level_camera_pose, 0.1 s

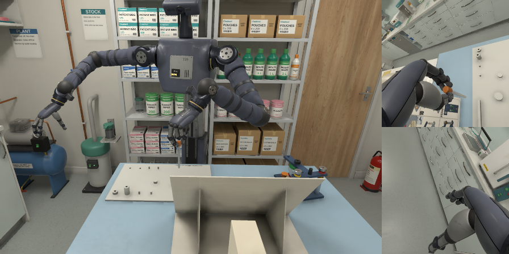R -676 430 1024, 0 100 0, -70 0 -71, 96, tips 15 -12 123, 21 106 124, 4 106 125, -13 107 122, -28 104 102. L -41 360 760, -1 100 -1, 87 2 49, 8, tips 15 -34 124, 24 -57 125, 6 -58 125, -10 -43 56, -22 -42 51. Base. Camera 615, 0 37 93, 100 -1 0
R331608506500600500430500429096t500500500i500500500m500500500r500500500l500500500 L490590440499600499587502549008t500500500i500500500m500500500r500500500l500500500 B500500500

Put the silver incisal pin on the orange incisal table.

L504588441499600500584501554000t500489497i499505499m499505497
